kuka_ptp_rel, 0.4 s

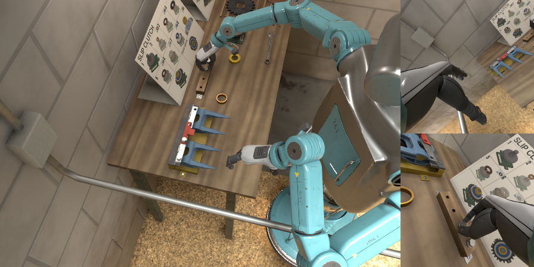R joints 14 69 -29 66 98 -33 -33, 428 -583 906, 0 0 -100, 100 8 0, 5, tips 15 33 125, 15 62 125, 7 43 74. L joints 82 24 -50 122 64 -108 55, 408 60 1263, 0 0 -100, -90 43 0, 96, tips 15 12 123, 21 -106 124, 4 -107 125. Torso joints 429. Base. Camera 584 468 2256, -5 -48 -88, -98 18 -5

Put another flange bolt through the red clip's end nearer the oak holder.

R: GRIP(0.0)
R: SET_thumb({thumb_x 1.0, thumb_y 11.9, thumb_z -4.4})
R: SET_index({index_x 2.2, index_y -10.7, index_z -4.3})
R: SET_middle({middle_x 0.1, middle_y -0.2, middle_z -2.4})
